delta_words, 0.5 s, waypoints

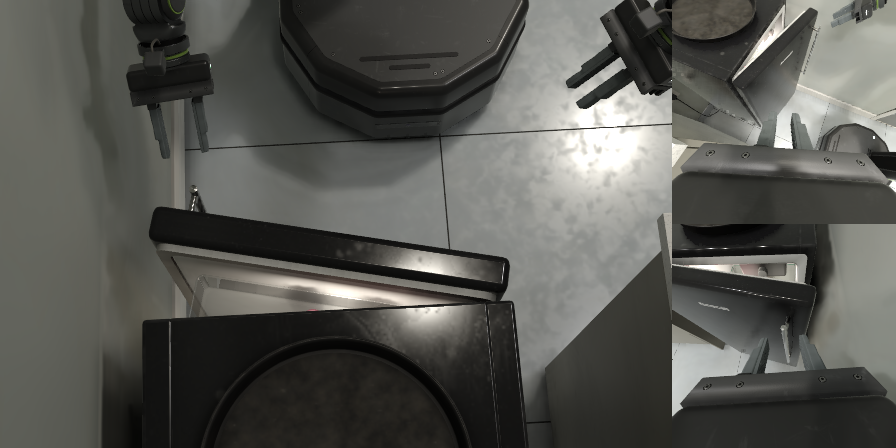R -234 1407 556, 12 66 -74, -99 0 -17, 44. L 292 1254 567, -64 72 -27, -38 1 92, 20. Camera 2214, -1 95 30, 100 2 0

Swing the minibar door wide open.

R left 1 down 131 L down 131 away 1
